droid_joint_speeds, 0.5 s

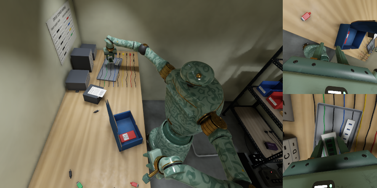R joints 136 83 -115 61 -141 113 34, 421 -739 928, -3 -25 -97, -100 9 1, 45. L joints 122 69 -93 111 -89 87 19, 503 245 989, 14 -50 -86, 0 -87 50, 40. Torso joints 197. Base. Camera 696 425 1714, -34 -60 -73, -91 40 10

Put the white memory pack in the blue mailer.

[0.21, 0.16, 0.16, 0.92, -0.36, 0.61, -0.26, 0.68, 0.00, 0.00, 0.00, 0.00, 0.00, 0.00, 0.00, 0.63, 0.000, 0.000, 0.000, 0.000]
